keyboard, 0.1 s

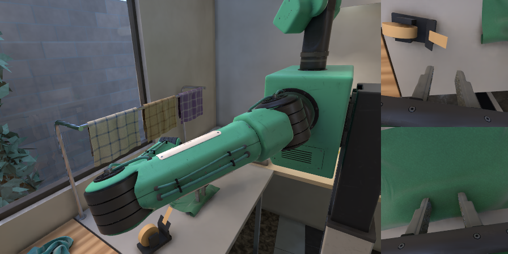R 15 705 899, 1 100 0, 57 -1 82, 43. L -90 528 684, 1 100 0, 76 -1 65, 35. Base. Camera 730, -2 34 94, 100 5 0

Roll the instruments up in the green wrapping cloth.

-
